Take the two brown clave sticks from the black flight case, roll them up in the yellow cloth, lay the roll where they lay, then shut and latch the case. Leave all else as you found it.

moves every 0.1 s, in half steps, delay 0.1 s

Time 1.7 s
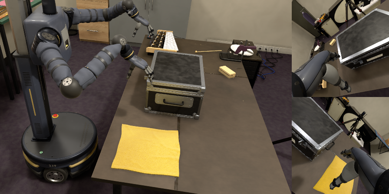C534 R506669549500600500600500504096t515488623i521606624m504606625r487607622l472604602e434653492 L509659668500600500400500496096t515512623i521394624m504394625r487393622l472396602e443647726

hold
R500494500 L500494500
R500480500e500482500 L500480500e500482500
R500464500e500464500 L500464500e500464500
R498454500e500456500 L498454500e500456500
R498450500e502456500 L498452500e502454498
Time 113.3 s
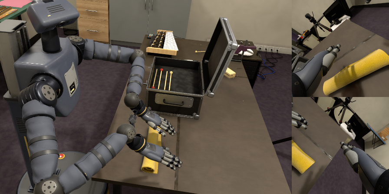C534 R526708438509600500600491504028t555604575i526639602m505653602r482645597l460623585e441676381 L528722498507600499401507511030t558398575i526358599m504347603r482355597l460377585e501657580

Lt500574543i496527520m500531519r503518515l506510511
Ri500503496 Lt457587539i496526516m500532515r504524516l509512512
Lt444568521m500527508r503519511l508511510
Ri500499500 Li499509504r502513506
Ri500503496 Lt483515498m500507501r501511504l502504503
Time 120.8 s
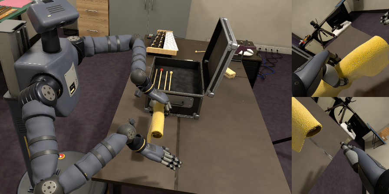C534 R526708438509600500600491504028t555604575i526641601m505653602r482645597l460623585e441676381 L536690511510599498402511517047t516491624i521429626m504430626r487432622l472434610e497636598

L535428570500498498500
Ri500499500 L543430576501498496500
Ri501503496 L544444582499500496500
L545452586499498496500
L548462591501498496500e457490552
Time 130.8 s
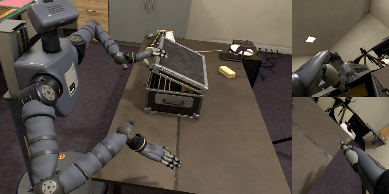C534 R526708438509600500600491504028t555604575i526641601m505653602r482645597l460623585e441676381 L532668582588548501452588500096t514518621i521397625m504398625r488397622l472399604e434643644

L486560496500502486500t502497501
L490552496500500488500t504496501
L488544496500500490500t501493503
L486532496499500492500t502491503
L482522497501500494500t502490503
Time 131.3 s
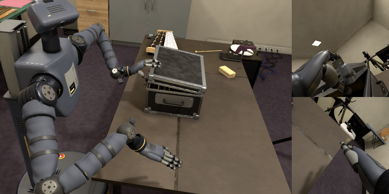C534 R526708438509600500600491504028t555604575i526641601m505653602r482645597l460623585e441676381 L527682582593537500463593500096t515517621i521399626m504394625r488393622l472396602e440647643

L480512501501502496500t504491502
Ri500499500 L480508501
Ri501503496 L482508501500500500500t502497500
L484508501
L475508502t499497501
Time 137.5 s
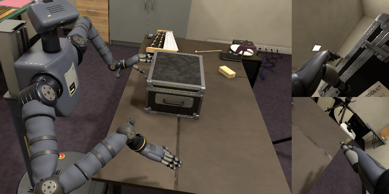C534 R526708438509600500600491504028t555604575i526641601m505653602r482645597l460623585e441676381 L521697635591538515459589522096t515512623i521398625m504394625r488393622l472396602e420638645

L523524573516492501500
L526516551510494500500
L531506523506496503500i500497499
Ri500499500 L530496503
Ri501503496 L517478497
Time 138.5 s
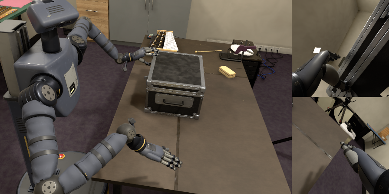C534 R526708438509600500600491504028t555604575i527641601m505653602r482645597l460623585e441677381 L529690649590538523457586528096t516513623i521398625m504394625r488393622l472396602e419638645

Ri500503496 L503472531
L503480529t499499500
L503490521
L496498510t498499500
L480500501t495499499
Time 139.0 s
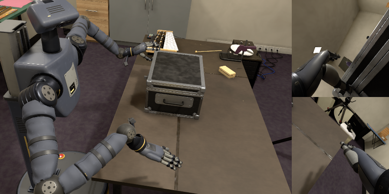C534 R526708438509600500600491504028t555604575i526641600m505653602r482645597l460623585e441677381 L529684655590538522457586528096t520512623i521396625m504394625r488393622l472396602e416636644

Ri500499500 L462496494t493499499
Ri500503496 L454474483499500504500t494498500
L453450474499500508500t499499501e426468484
L454432468498502512500t502500501e413464476
L455422466496502512500t502501501
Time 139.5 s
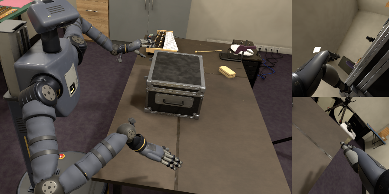C534 R526708438509600500600491504028t555604575i526641600m505653602r482645597l460623585e441677381 L518675650587543522452584527096t514510623i521396625m504394625r488393622l472396602e400629641

Ri500499500 L455418466496500512500t501502500
Ri501503496 L457422467498500514500
L464432470498502512500
L473448477497502508500
Ri500503496 L485472490
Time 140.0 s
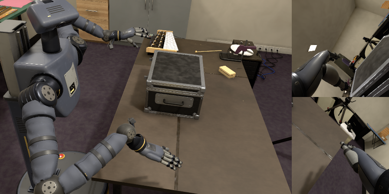C534 R526708438509600500600491504028t555604575i527641601m505653602r482645597l460623585e441677381 L508657642583552521444579525096t515512623i521396625m504394625r488393622l472395602e385619632

hold
Ri500499500
Ri500503496
hold
hold
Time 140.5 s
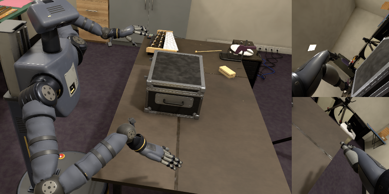C534 R526708438509600500600491504028t555604575i526640602m505653602r482645597l460623585e441677381 L507655642582553520443579524096t515512623i521396625m504394625r488393622l472395602e382616630

hold
hold
Ri500499500
Ri501503496
hold
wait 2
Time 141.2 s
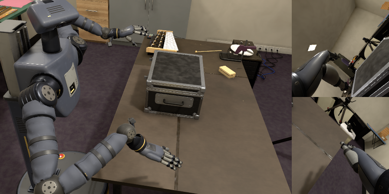C534 R526708438509600500600491504029t555604575i527641600m505653602r482645597l460623585e441677381 L507655642582553520444579524096t515512623i521396625m504394625r488393622l472395602e382616630

Ri500499500
Ri500503497
hold
hold
Ri500500499
Ri500500499
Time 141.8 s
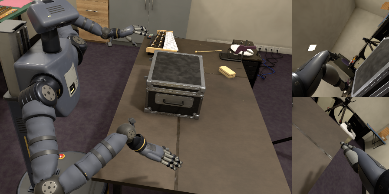C534 R526708438509600500600491504029t555604575i527643598m505653602r482645597l460623585e441677381 L507655642582553520444579524096t515512623i521396625m504394625r488393622l472395602e382616630

Ri500500499
Ri500503496
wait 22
Ri500499500
Ri501503496
hold
hold
hold
Ri500503496
Ri500499500
Ri500503496
hold
hold
hold
hold
Ri500499500
Ri500503496
hold
hold
hold
Ri500499500
Ri501503496
hold
hold
Ri500503496
hold
Ri500499500
Ri500503496
hold
hold
hold
hold
Ri500499500
Ri501503496
hold
hold
hold
Ri500499500
Ri500503497
hold
hold
Ri500500499
Ri500500499
Ri500500499
Ri500503496
hold
hold
hold
hold
hold
hold
hold
hold
hold
hold
hold
hold
hold
hold
hold
hold
hold
hold
hold
hold
hold
Ri500499500
Ri501503496
hold
hold
hold
Ri500503496
Ri500499500
Ri500503496
hold
hold
hold
hold
Ri500499500
Ri500503496
hold
hold
hold
Ri500499500
Ri501503496
hold
hold
Ri500503496
hold
Ri500499500
Ri500503496
hold
hold
hold
Ri501503496
Ri500499500
Ri501503496
hold
hold
Ri500503496
Ri500499500
Ri500503496
hold
hold
hold
Ri500499500
Ri500503497
hold
hold
Ri500500499
Ri500500499
Ri501500500
Ri501503496
hold
Ri499500500
Ri500499500
done
